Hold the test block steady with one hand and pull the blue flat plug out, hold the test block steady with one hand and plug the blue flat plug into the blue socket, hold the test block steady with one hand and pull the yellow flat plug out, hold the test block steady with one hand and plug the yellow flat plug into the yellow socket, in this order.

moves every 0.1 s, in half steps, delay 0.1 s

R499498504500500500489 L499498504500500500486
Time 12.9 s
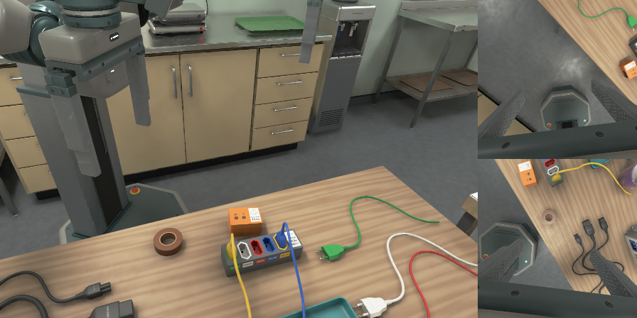C537 R458573345500600500473500404128e375499330 L545564438500600500473500404128e518511518

R503500503500502500500 L495502496499502497500
R511502504498506499488 L490508484495506496485
R526506504497510497500 L482518465490512491500
R540512507497516497489 L474528443484518484486
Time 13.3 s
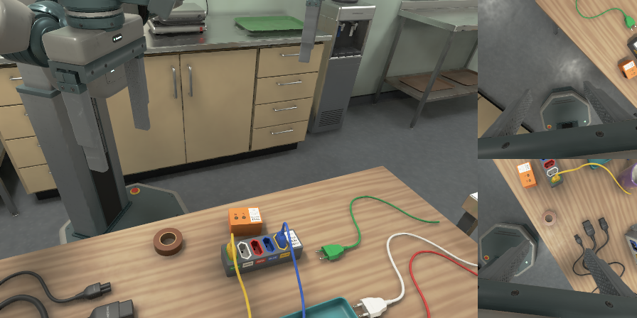C537 R460574345500600499471500404105e377497331 L544565436502600498471499404099e518511518

R556518508496524494500 L469538427479524481500
R567522509494528494489 L464542417478528478486
R575524509494532492500 L460544414476528478500
R577524508494532492488 L459542411474528477486
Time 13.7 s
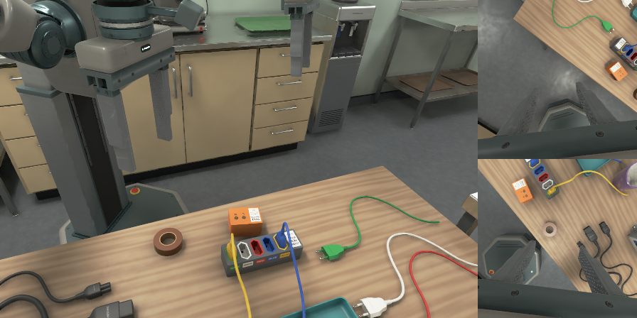C537 R473578347503600496454498411072e388491334 L538574420515597483454492412058e519515516

R579524509494532492500 L457542411474530477500e505524478
R579524509492532491489e589478522 L458542409474530475486
R579526509492532491500e587498509 L459544411474530475500
R577526508492534491489e585520496 L457544411474528477485
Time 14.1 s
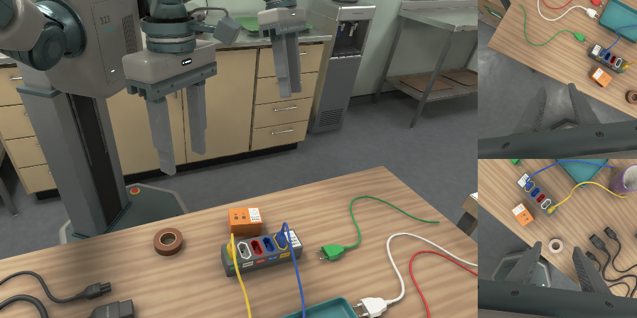C537 R487583348506599491437496422049e402487338 L531582404525591466437488423029e520518512

R579528509494534492500e583536489 L457544411476530478500
R577530508494532492488e582542486 L456546408476530478486
R579532509492532491500e584546487 L455550410476530476500
R577534508492532491489e584542493 L455554410474528477486
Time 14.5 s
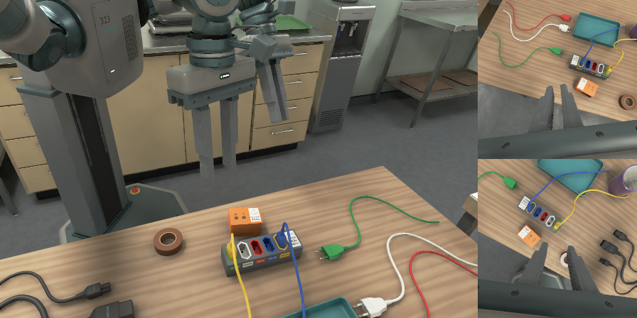C537 R499588349507599486425496434037e417493337 L525589389529582451425488435014e521525505

R577538508492532491500e585540502 L453560411474528477500
R577538508494532492500e585540509 L455564412474530477500
R577542508494532492500e587544511 L455570412474530475500
R577544508494532492500e587548511 L455574412474530475500
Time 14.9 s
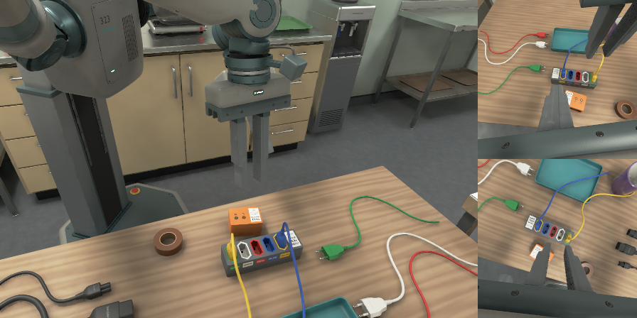C537 R515596350507598480412497453026e431500338 L517602371530568433412492453000e521537497

R571542508494530492500e582540518 L455576416476528476500
R563538508494526492500 L458576421478526478500
R548530507494520494500 L465564438481520481500
R534522507496514494500 L476548457485514487500
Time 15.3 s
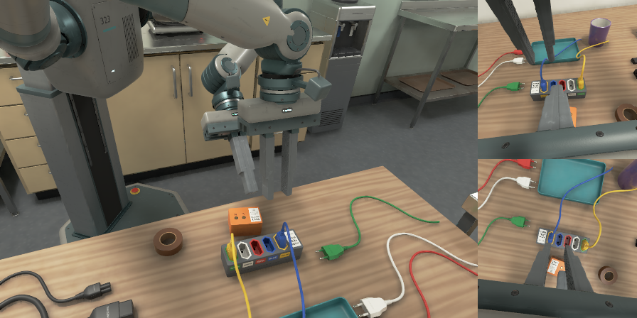C537 R525603351507597476406499467026e444505342 L510615358526556421405499467000e519554489

R517512505 L485526474490508493500
R508504502499504497500 L493512489495504496500
hold
R499498502
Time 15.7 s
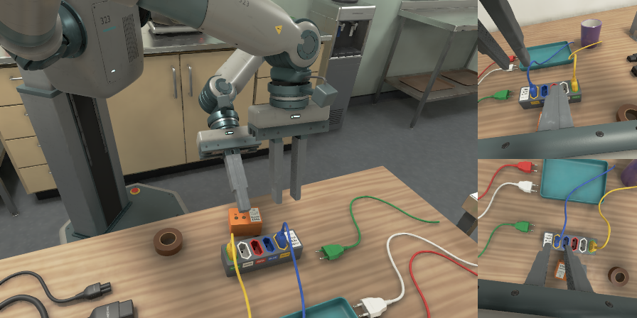C537 R527604351508597475405500470026e447506343 L509617355525553419405500470000e519561488

L501498503
hold
hold
hold
R497494503 L499496504
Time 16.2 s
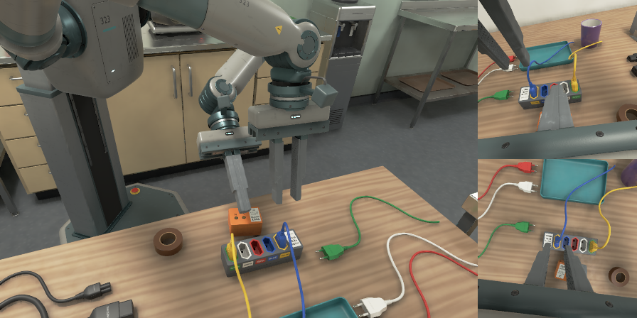C537 R527604351508597475405500470026e447506343 L509617355525553419405500470000e519561488

R496494505 L498494506
hold
hold
hold
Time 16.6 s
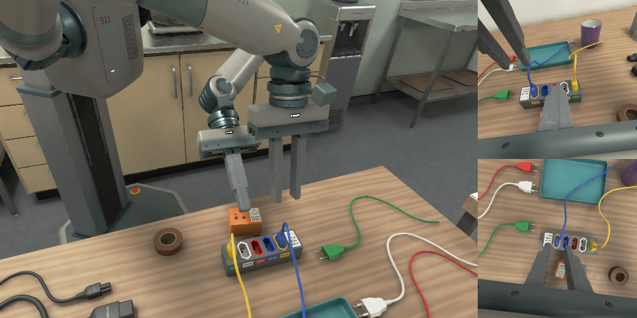C537 R527604352508597475405500470026e446505344 L509617355526553419405500470000e519561488

R497500501 L500500500
R500514494 L501508490
R502534486 L505518477
R504566482 L510534457
R504592482 L514546444
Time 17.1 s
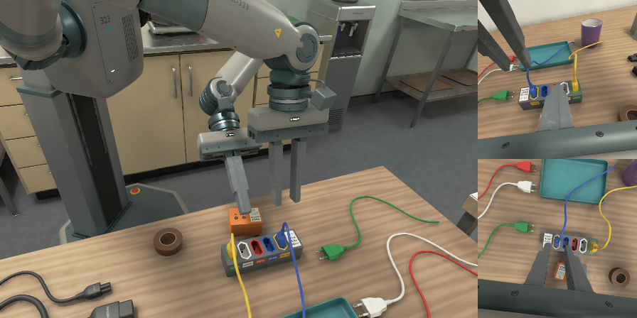C537 R527609350508597475405500470026e448508343 L510620352525553419405500470000e517563485

R501598490 L512550449498498499500
R499586497500500500500 L508544467
R497564503 L502534486
R498546506 L501524498
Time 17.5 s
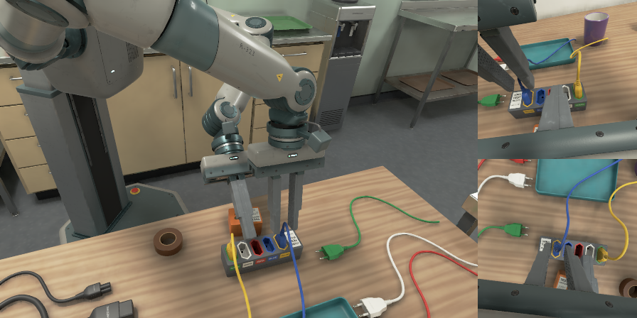C537 R528624348507597475405500470026e453516342 L512628344526553419405500469000e513569479

R499526504
hold
hold
R500500500
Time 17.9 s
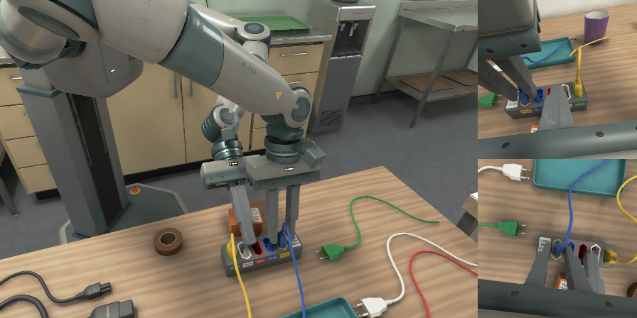C537 R527629348508597475405500470026e454518342 L512629344526551418405500469000e513571479

hold
hold
hold
R499498502500500500474 L501522504
L501532504
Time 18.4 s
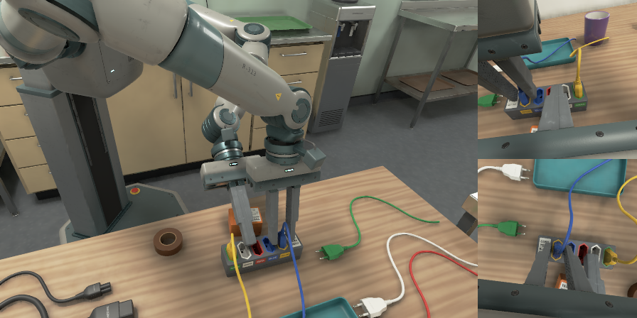C537 R528629348508597475405500470013e454518342 L512629344526551418405500469000e513572479

L501534504
hold
hold
L501534504
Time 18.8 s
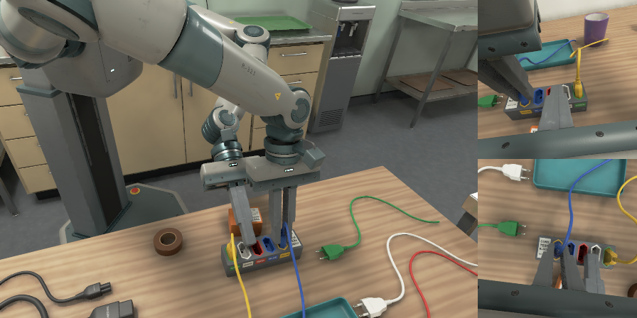C537 R528629348508597475405500470013e454518342 L512629344527549417405500469000e513574479

hold
hold
R499488502
R499476502
R499464502e489490496
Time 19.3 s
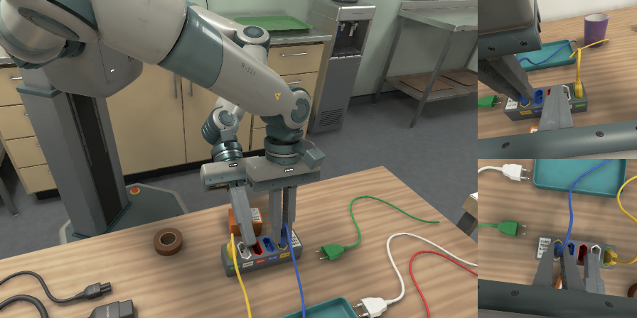C537 R528629348508597475405500470013e454518342 L512629344527549417405500469000e513574479

R499450502
R497432501
R492430499
R477450493
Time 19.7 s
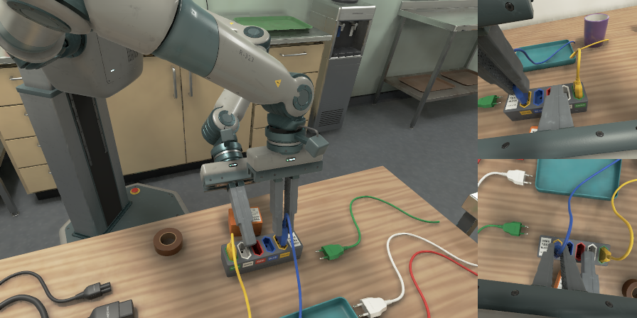C537 R527620349508597475405500470013e450513341 L512629344527549417405500469000e513574479

R466472489
R466500489
R475516492
R489516496
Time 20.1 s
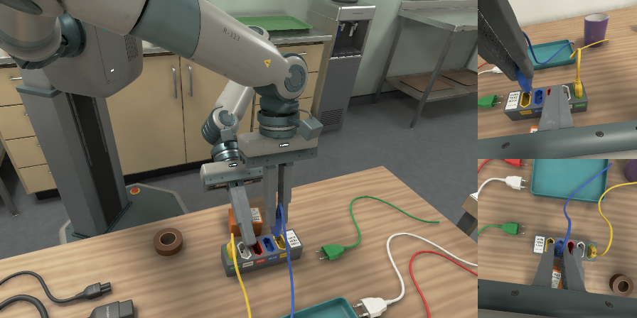C537 R522616347508597475405500470013e445511339 L512629344527549417405500469000e513574479

R496510499
hold
hold
hold
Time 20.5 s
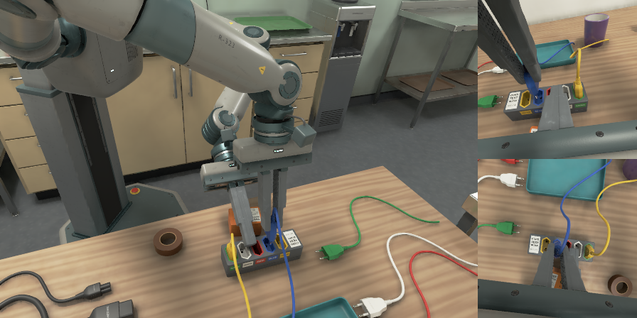C537 R521618346508597475405500470013e445512339 L512629344527549417405500469000e513574479

hold
hold
R503502499
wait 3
R500512500
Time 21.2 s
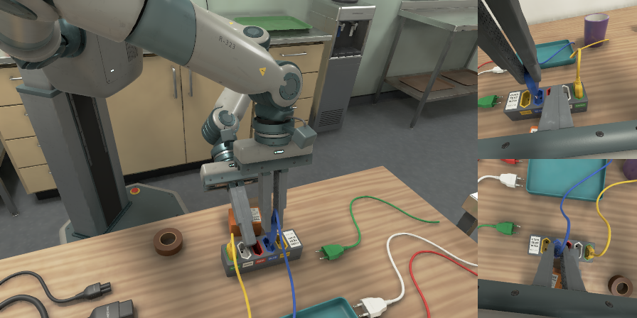C537 R521618346508597475405500470013e446512339 L512629344527549417405500469000e513574479

R500526500
R500536500
R502536501501500498500
R502534501
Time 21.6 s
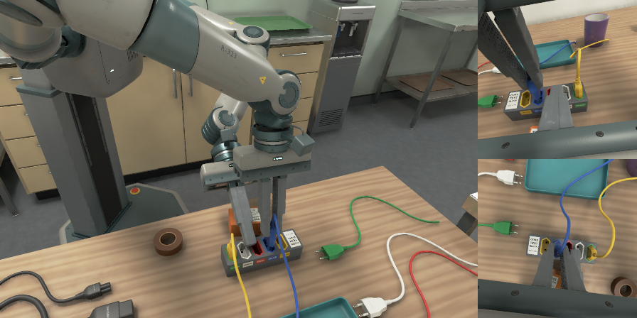C537 R522624346508597475405500470013e447514339 L512629344527549417405500469000e513574479

R500532500
R500532500
R500532500
R502532501 L501534504510500503500
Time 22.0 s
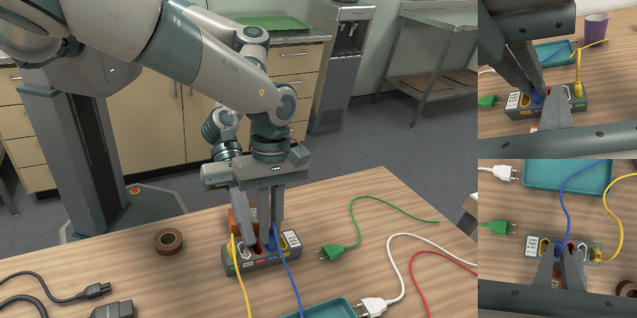C537 R521628346508596475405500470013e449517339 L512629344527549417405500469000e513574479

R500532500
R500530500
R500520500
R500508500
R500496500
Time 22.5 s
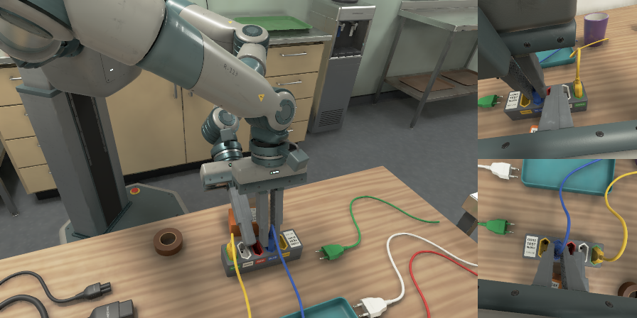C537 R521629346509596475405501470013e449517339 L512629344527549417405500470000e513573479

R500494500
hold
hold
R502494501500500500513
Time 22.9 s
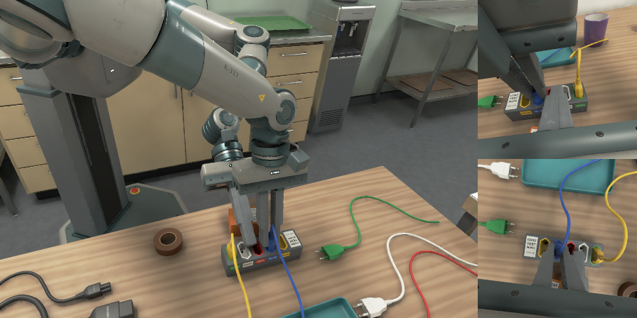C537 R521629346508597475405501470013e449517339 L512629344526549417405500470000e513573479

hold
hold
hold
hold
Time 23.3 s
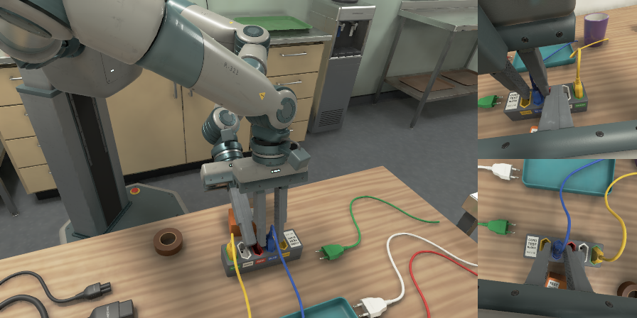C537 R522628346508597475405501470026e449517339 L512629344526549417405500470000e513573479

hold
R500498500
R500484500
R500464500
R500432500e478476497
R496406499
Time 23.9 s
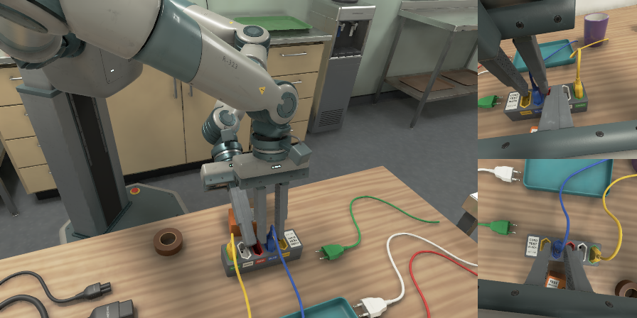C537 R522623346509597475405501469026e447514338 L512629344526549417405500470000e513573479

R487400496
R469410492
R442440484
R419470476
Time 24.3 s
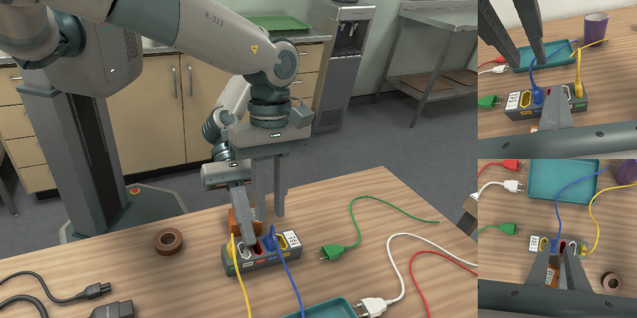C537 R515606344509596475405501469026e437507336 L512629344526549417405500470000e513573479

R416508475
R426538476
R452570485
R477590493
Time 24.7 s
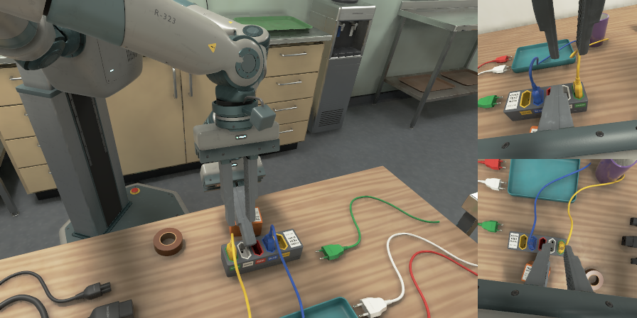C537 R504611340509596475405501469026e427509330 L512629344527549417405500470000e513573479

R492592499e526544490
R497580501
R499560502
R500544500
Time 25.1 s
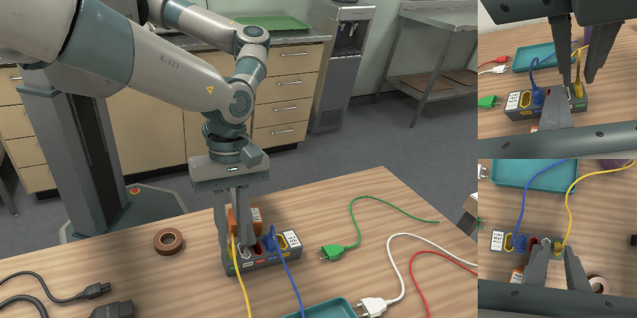C537 R503627340508597475405500470026e431515329 L512629344526549417405500470000e513573479

R500526500
hold
hold
hold
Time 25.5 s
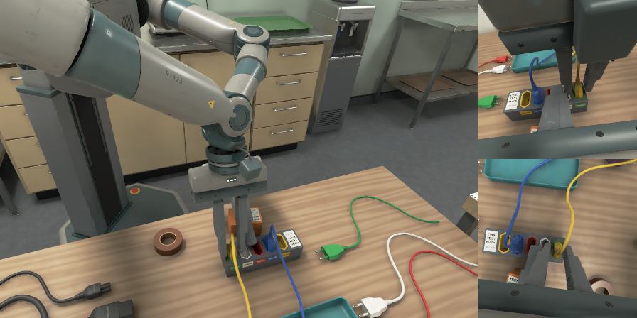C537 R503629340508597475405500470026e432517329 L512629344526549417405500470000e513573479

R500500500500502500474
hold
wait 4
R502490501
R502478501
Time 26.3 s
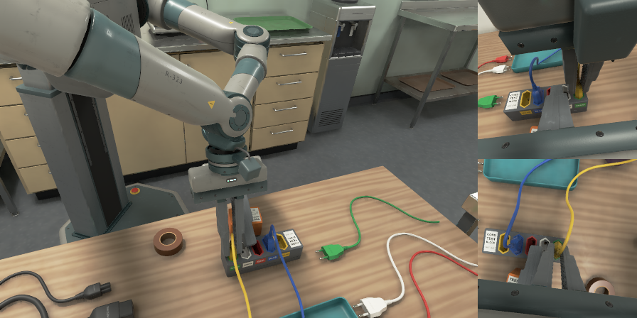C537 R503629340508597475405500470013e432517329 L512629344526549417405500470000e513573479

R502464501
R502446501500500500500
R502422501
R500408500
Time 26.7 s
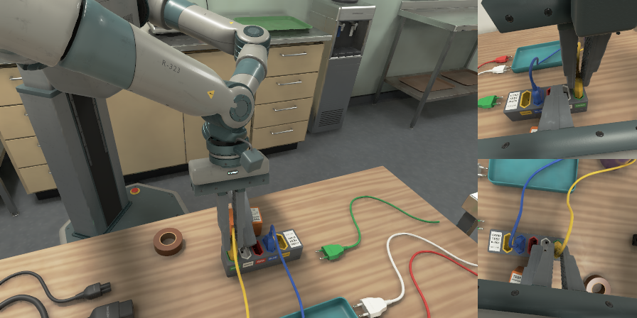C537 R503619340508597475405501470013e429513329 L512629344526549417405500470000e513573479

R504396501
R511392504e481460513
R534410511
R561438520
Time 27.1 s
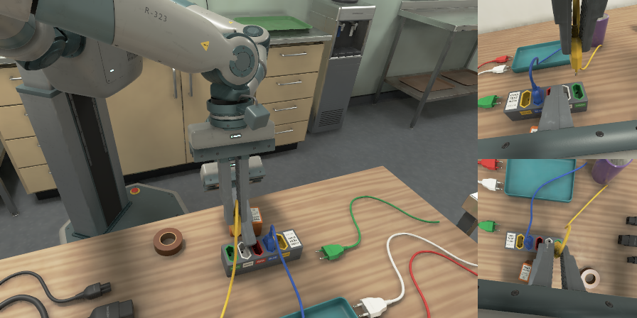C537 R505603341508597476405501470013e425506331 L512629344527549417405500470000e513573479

R590468527
R607490532
R602520530
R583546524
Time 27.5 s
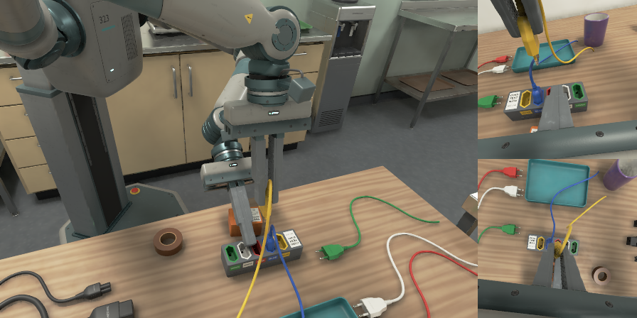C537 R523601347507597476404499470013e441504340 L512629344526549417405500470000e513573479

R550574514
R523588505
R508582502
R500564500
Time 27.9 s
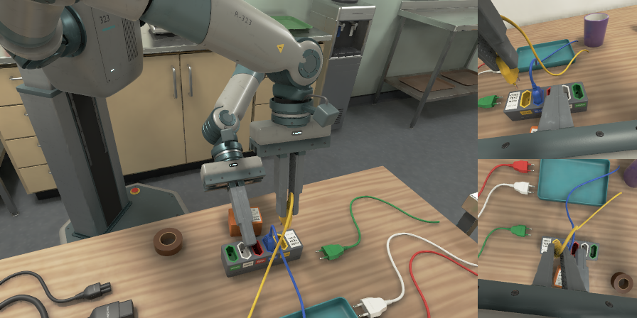C537 R528615348508597475405500470013e450510343 L512629344526549417405500470000e513573479

R500536500
hold
hold
hold
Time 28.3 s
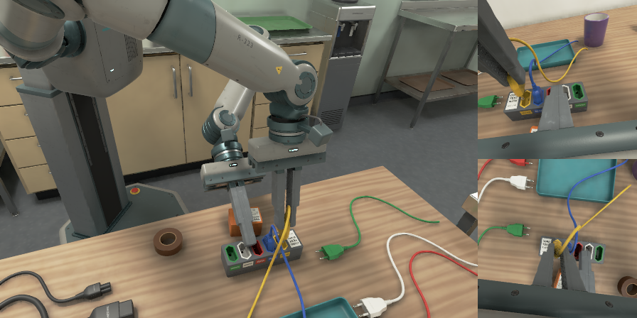C537 R528618348508597476405500470013e451512342 L512629344526549417405500470000e513573479

R500514500
R500526500
R500536500
R499536502e513526498
R499534502
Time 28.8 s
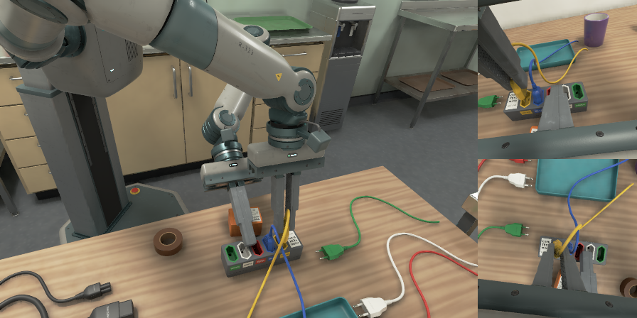C537 R528622348508597476405500470013e452515342 L512629344526549417405500470000e513573479

R500532500
R500532500
R500532500
R500534500
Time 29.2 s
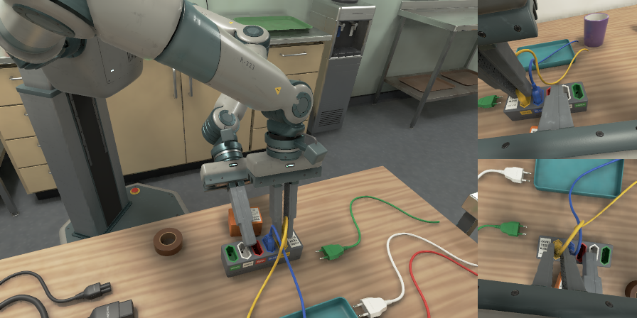C537 R528627348508597475405500470013e454518342 L512629344526549417405500470000e513573479

R500532500
R501532498
R501522498
R501510498502500501500
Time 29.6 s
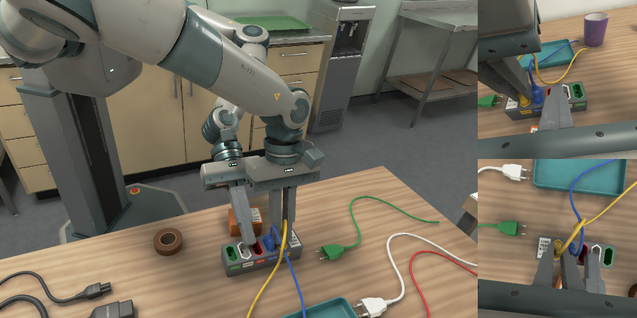C537 R528629348508596475405500470013e455519342 L512629344527549417405500470000e513573479

R501498498
R501494498
hold
hold
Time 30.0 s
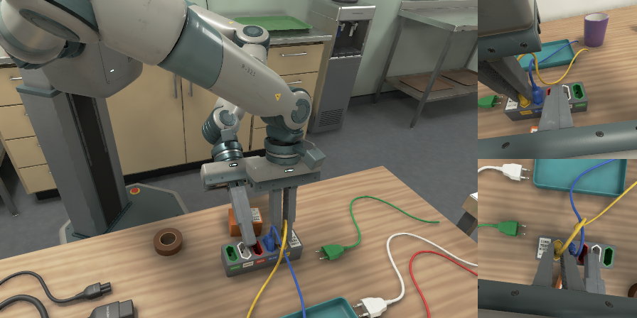C537 R528629348508597476405500470013e454518342 L512629344526549417405500470000e513574479

hold
R500500500
hold
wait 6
R500500500500500500510
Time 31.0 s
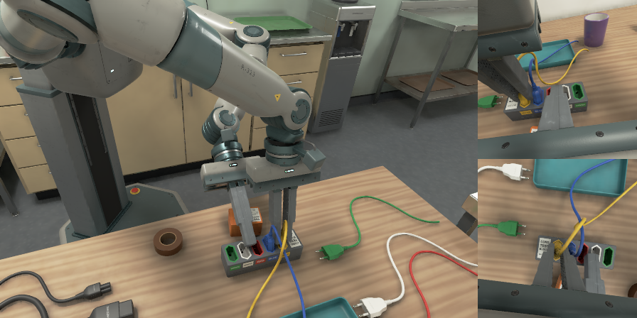C537 R528629348508597476405500470013e454518342 L512629344526549417405500470000e513573479

R500498500500500500504
R498496499
hold
R502500501499500502500
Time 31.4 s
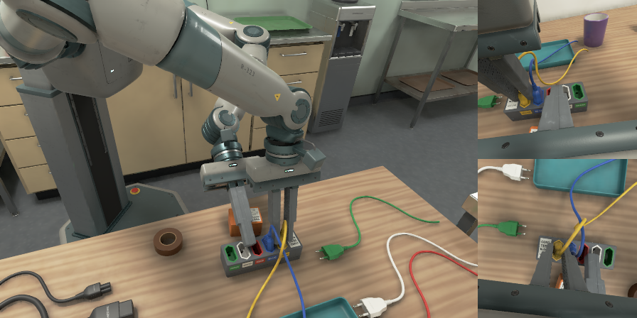C537 R528629348508597476405500470017e454518342 L512629344526549417405500470000e513573479

hold
R502498501
R500484500
R500464500
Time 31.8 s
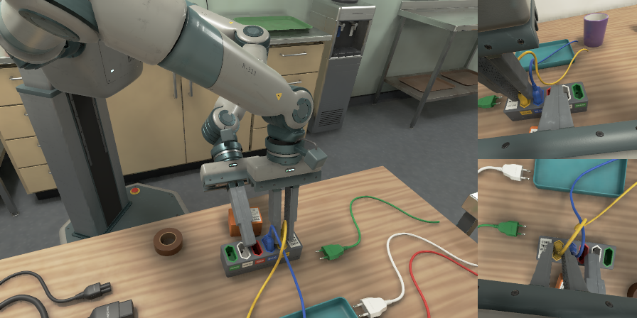C537 R528628348507597476405500470017e454518342 L512629344526549417405500470000e513573479

R500432500
R501404503 L502530507
R500384506 L502518507
R499378510e467462498 L502498507
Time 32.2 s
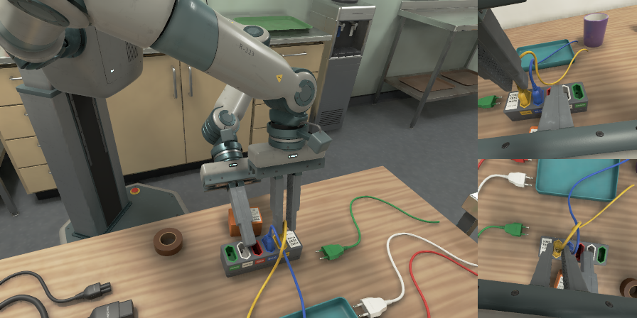C537 R528616348508597476405500470017e450511343 L512629344526550417405500470000e513573479

R496380511e468472494 L501474511
R494390513500500500533e473474498 L498446520
R494412513e484474505 L486422544
R493436515e493480508 L476418568
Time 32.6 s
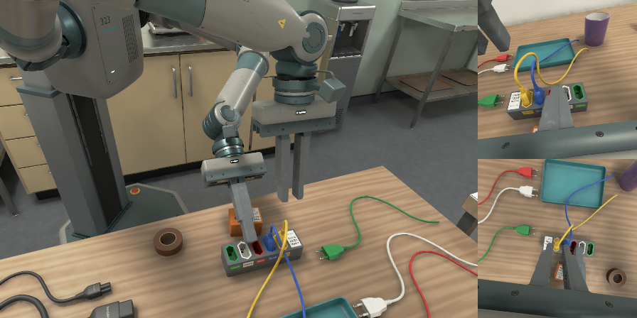C537 R528595350508597476405500470050e444505342 L512622347526553419405500469000e515565481

R497466510 L474422582
L477430579500500500540
L482446562
L487464542
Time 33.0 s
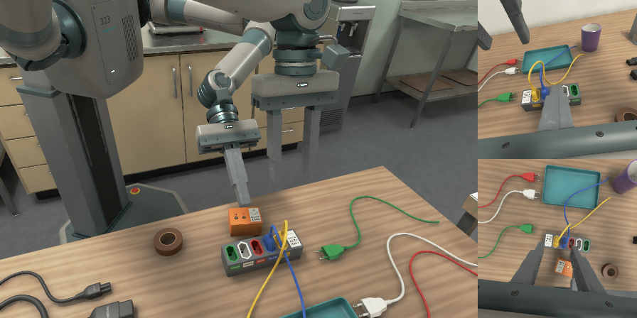C537 R527590351508597476405500470050e443503343 L508611358526552419405500469000e520556491

L490480524
hold
L496496505
hold
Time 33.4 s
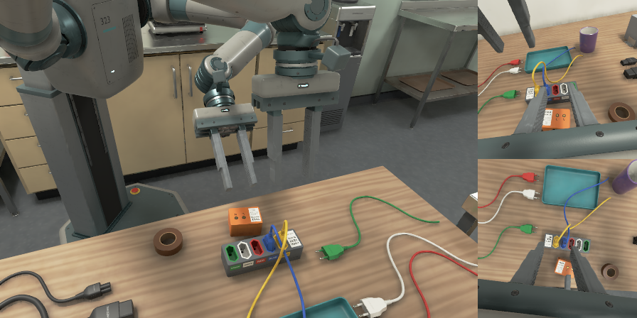C537 R527591350508597476405500470050e443503343 L506607362526553419405500469040e521554493

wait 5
R496496505
L497500503
R496496505
hold
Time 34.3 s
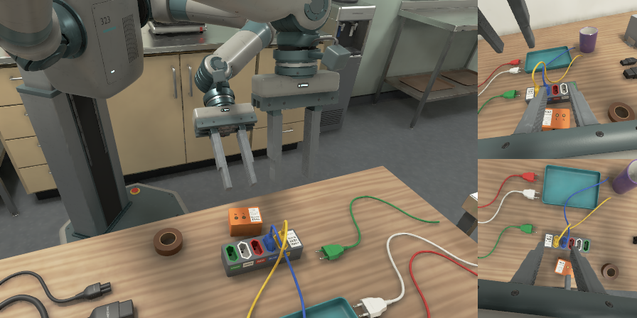C537 R527590351508597476405500470050e443503343 L506608362526553419405500469040e521554493

hold
L499498502
hold
hold
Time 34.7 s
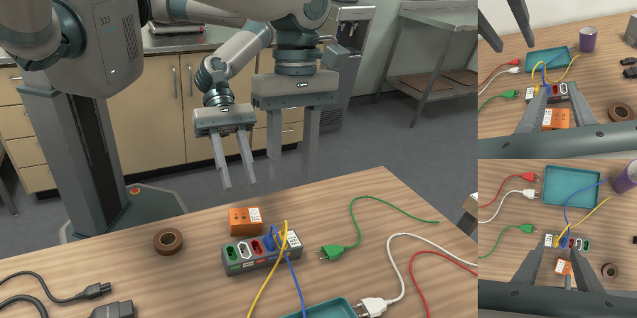C537 R527590351508597476405500470050e443503343 L506608362526553419405500469040e521554493

hold
hold
hold
hold
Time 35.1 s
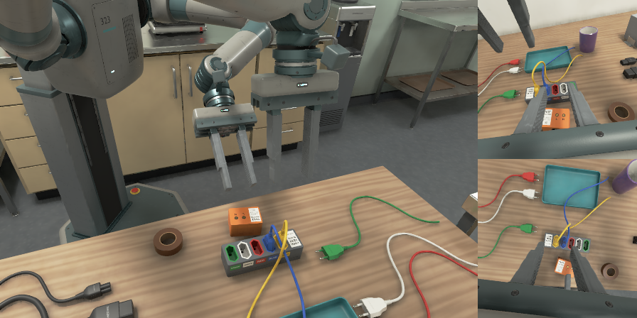C537 R527590351508597476405500470050e443503343 L506608362526553419405500469040e521554493

done
